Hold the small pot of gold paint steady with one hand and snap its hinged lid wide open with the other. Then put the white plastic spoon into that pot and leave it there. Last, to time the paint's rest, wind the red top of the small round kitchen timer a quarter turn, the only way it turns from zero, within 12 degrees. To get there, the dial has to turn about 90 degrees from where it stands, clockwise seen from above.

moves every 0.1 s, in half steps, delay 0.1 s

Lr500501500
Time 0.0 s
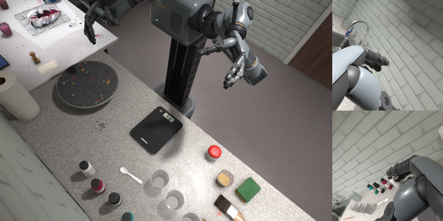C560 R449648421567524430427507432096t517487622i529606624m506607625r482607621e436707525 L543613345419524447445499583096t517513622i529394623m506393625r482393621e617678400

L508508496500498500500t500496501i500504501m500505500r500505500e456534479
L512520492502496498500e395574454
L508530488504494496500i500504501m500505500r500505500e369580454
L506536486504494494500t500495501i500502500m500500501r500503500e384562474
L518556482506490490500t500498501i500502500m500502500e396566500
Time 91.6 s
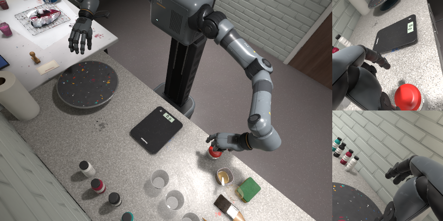C560 R421681427492584446487446417090t517493624i528600625m506600625r483600621e427620554 L573708321498600501597502476056t517503624i528404625m506456575r487459566e617669396

done
